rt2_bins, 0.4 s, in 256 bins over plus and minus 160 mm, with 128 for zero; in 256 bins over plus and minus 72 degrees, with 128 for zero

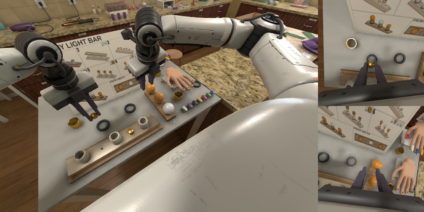R 497 -204 989, 33 -7 -94, 17 -98 13, 37. L 489 47 951, 1 0 -100, 28 -96 1, 24. Base. Head -32 52. Camera 134 -40 1330, 53 -33 -78, -53 -85 0

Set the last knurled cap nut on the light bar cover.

0 128 128 128 128 128 128 182 57 141 123 128 128 150 230 128 128 128 128 128
